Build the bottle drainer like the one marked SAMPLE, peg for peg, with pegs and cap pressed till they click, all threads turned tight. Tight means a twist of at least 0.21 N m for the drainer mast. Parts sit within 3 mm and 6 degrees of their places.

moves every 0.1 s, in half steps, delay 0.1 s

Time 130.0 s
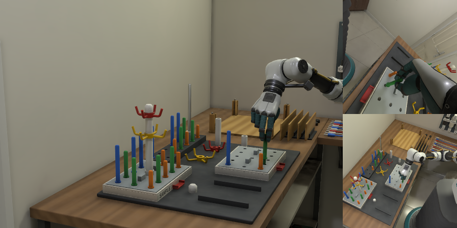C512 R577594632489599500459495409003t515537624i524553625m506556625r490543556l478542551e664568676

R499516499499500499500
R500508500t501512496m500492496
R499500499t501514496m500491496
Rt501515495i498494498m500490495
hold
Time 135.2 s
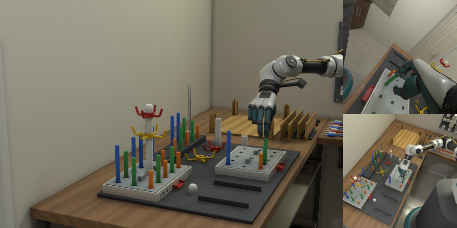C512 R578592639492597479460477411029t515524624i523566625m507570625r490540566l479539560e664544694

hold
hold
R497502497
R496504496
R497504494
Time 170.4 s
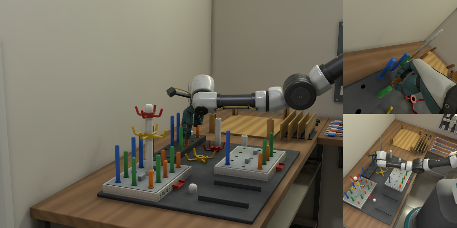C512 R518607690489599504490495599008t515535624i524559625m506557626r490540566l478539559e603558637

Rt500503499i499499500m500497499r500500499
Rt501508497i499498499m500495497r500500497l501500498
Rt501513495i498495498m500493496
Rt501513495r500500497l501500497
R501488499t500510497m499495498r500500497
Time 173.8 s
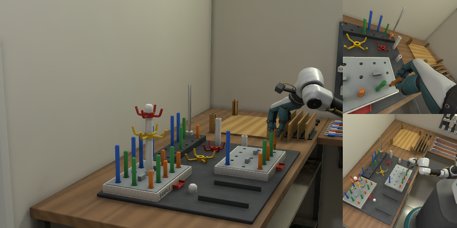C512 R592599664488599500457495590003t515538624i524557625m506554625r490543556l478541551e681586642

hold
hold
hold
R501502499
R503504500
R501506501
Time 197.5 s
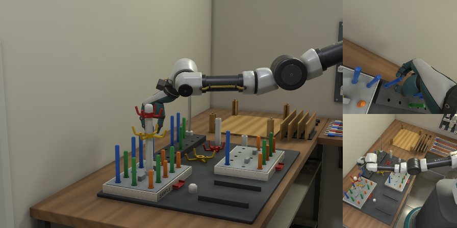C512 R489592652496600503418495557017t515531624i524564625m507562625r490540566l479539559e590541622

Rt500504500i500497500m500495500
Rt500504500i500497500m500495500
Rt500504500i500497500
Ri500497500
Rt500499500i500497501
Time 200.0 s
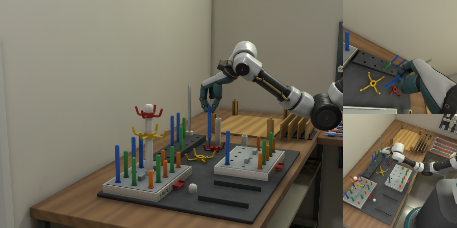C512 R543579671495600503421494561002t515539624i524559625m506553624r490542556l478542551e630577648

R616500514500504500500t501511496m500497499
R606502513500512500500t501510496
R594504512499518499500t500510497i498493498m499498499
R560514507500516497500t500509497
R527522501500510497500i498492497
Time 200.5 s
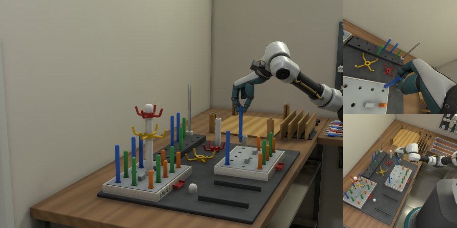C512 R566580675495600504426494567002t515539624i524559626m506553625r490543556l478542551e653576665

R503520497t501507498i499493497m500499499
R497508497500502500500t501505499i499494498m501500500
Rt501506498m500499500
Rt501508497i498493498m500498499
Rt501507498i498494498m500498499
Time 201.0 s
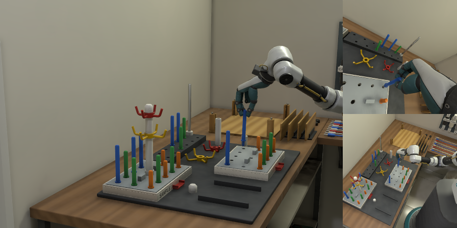C512 R567584675496600504428494569003t515539624i524559625m506553625r490543556l478542551e657576665

Rt501506498m500499499
Rt501507498i499493498
hold
Rt501508498
Rm500498500
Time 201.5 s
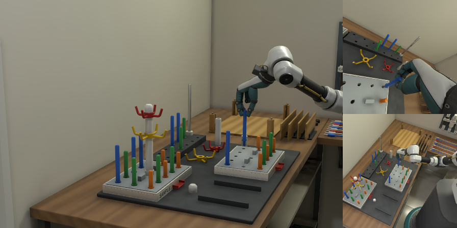C512 R568584675496600504428494569003t515539624i524559625m506553625r490543556l478542551e657576666

hold
R496498496t501505498i499496498m500499500
Rt501503499i499497499m501500500r500500501l500500501
Rr500499502l501499502
Ri499496499r500499503
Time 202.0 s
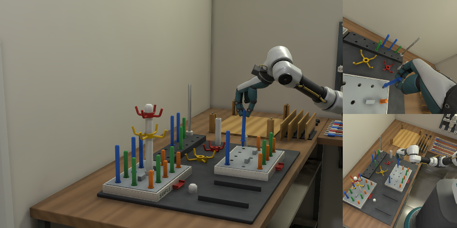C512 R567584675496600504428494569004t515538624i524560626m507553625r490542557l478541552e656577665

Rt500503499l501499502
Ri499496499r500500502
R501498496
R503500494
R503504494
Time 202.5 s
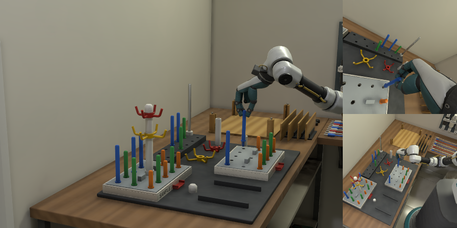C512 R567584675496600504428494570004t515538624i524560626m507553625r490542560l479540554e657577664

R501504496
R500504497
R500506497
R500512497
R500520497
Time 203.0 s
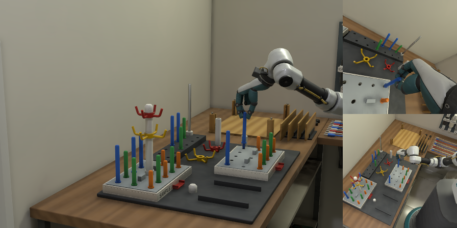C512 R568586675496600504428494569004t515538624i524559626m507553625r490542560l479540554e658577663

R499524499499500499500
R500514500
R500504500t501504499i499495498l500500501
Rt502506499m499500500l501500500
Rt502507498i499494498r500500499l500500499
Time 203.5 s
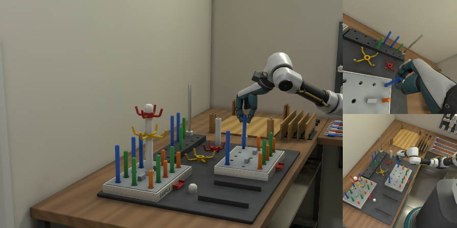C512 R568589675496600503428495569003t515538624i524559625m507553625r490542560l479540555e659578663

Rr500500498
Rt502506498i499495498r500501497l500501498
Rt502505498m500498498
R500506497i498494498
R500516497t502508498i498492498m500497499
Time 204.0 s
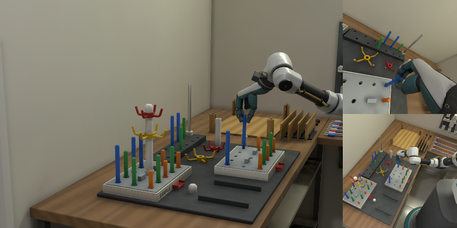C512 R567589675496600503428495569002t515539624i524559625m506552624r490543557l478541552e659578663

R500518497t503514496i498490497m500496499
Rt503515495i498489496m500496498r500500499l500500499
R500504497i498490496
R500496497t503510497i498492497m500499500r500501499
Rt503507498i498493498m500502501
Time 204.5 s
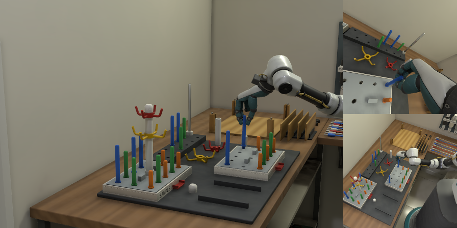C512 R568591675496600503428495570000t514540624i524560625m506549623r490543556l478541551e660579662

R499494499t503506498m500502501
Rt503504499i499494498m500502501
R500494497t502503499i499494498m500502501r500499500
Rt502502499i499495498m500503501r500499502l501500501
Rt500494500i500503500m500499500r500501500l501500500
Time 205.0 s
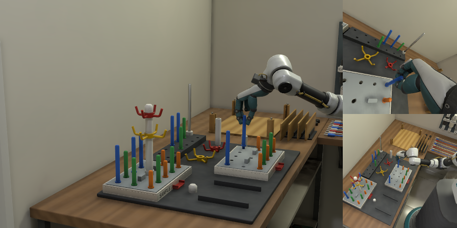C512 R568591675497600503428495569002t515539624i524560626m506551624r490543556l478541551e660578662

Rt501495500i499504500m500499500r500501499
Rt501495500
Rt499492500i499504500
Rt498491500i501504500
Rt498492500i501504500
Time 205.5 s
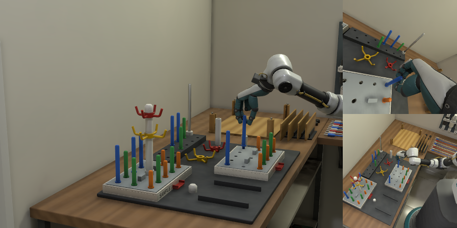C512 R568591675496600503428495569012t515531624i523565625m506550624r490543556l479541551e659578662

Rt499496500i501505500
Rt500499500i499505500
Rt500501500i498505500
Ri498506500
Ri498505500
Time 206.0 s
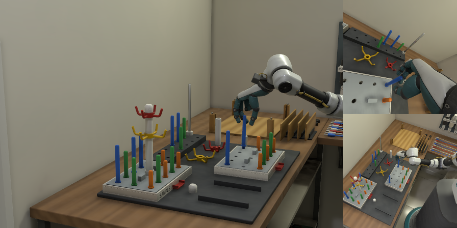C512 R568591675496600503428495569021t514525624i522573625m506550624r490543556l479541551e659578662

Ri499504500
hold
hold
R503498500
R506498503
hold
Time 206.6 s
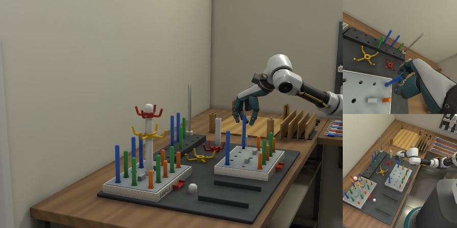C512 R568591675496600503428495570023t514526624i521577625m506550624r490543556l479541551e660578663

hold
hold
R500496497m499504500
hold
hold
Rm499504500
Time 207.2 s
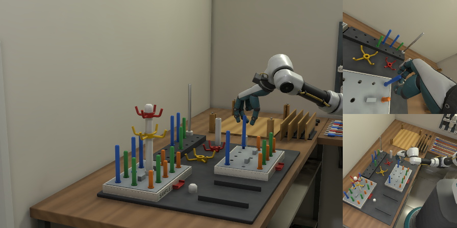C512 R568591676496600503428495569025t514526624i521577625m505554624r490543556l479541551e661577665

hold
Rm500504500
Rm500504500
Rm500504500
Rm500504500
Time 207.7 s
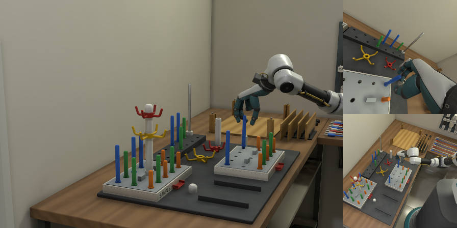C512 R568591676496600503428495569027t514526624i521577625m505559624r490543556l479541551e661577665

Rm500504500
Rm500505500
Rm500505501
Rm500505501
R497498497t501502500i503489500m502500501r500497510l500498508
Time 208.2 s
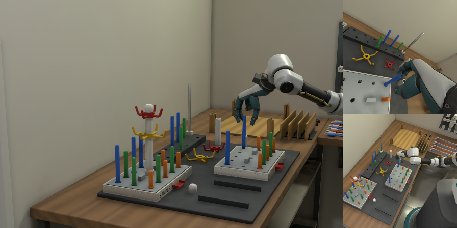C512 R568591676496600503428495569031t514526624i521577625m504566624r490543556l479541551e661577665

R491498495
R490498493t501501500i502498500m501500500
Rt502514497i499498499m500493498r500500501l500500501
Rt500501500i500497500m500499500r500500501l500500501
Rt501510497i499491498m500495498r500500499l501500500
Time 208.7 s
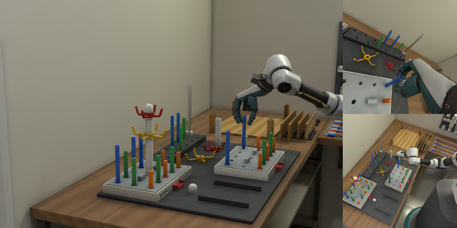C512 R567591675496600503428495569016t516535623i523568625m506562624r490540565l478539559e659578662

Rt499494501i500497500m500503501r500500501l500500501
Rt500495501
hold
hold
R500478497t500497500i500502500m500502500
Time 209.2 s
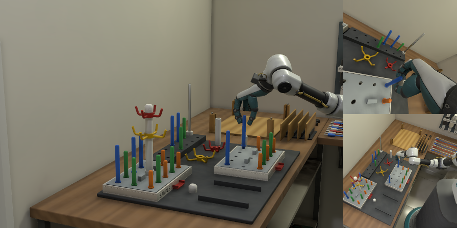C512 R567591675496600503428495569021t515529624i523565625m506565625r490540566l478539560e659578662

R500458497
R503446497501500501500
R505450494503500503500
R515468487507500510500
R524490481512500514500
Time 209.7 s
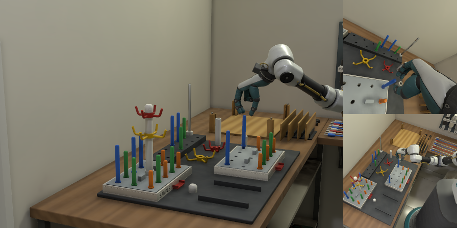C512 R568581675493600505429491569025t515527624i523567625m506567625r490540566l478539560e658576666

R525502482512500514500
R518502487509500511500
hold
R501500496
hold
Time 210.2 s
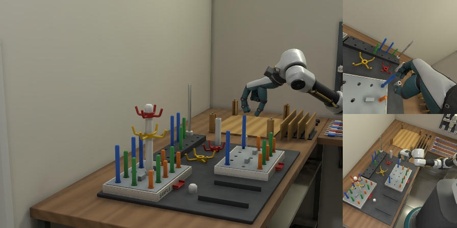C512 R572582673486598511430482569026t515527624i523567625m506567625r490540566l478539560e665579662

hold
hold
R498502496
R498510493
R498514493
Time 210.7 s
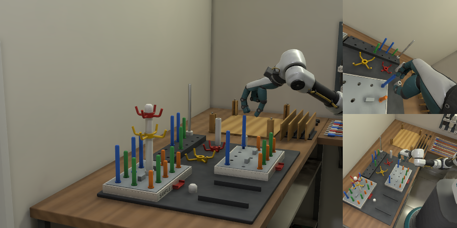C512 R572582673486598511430482569026t515527624i523567625m506567625r490540566l478539560e665579662

R498512496
R500508500
R502508504
R500510503
R499518501i501501501
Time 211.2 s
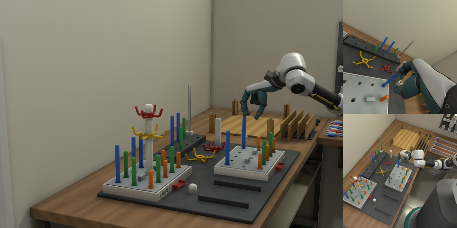C512 R572584673485598511430481568026t515527624i523567625m506567625r490540566l478539560e666580661

R499524499
R501530499
R501536499
R500538500i499497500
R500534500i499497500
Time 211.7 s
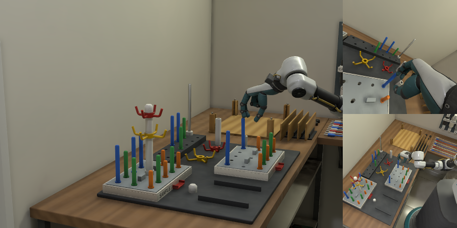C512 R572586673483598513430479568027t515527624i524570626m506567625r490540566l478539560e669580660

R500530500i499496500
R500512500
R500496500i500495500
R500492500
Ri500497500
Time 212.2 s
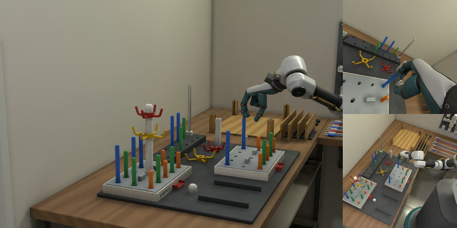C512 R572586673485598511430481569025t515526624i524566626m506567625r490540566l478539560e668579661

hold
hold
Ri500500499
R499494499i500502500
R496484499501498499500i500503500
